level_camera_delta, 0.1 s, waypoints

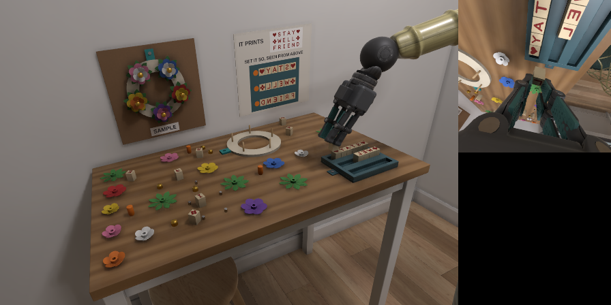R 252 352 722, -49 86 -14, 29 1 -96, 19. Base. Camera 1235, -4 46 89, 100 9 0

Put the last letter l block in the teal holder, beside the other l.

R545507492500491499492 B500500500
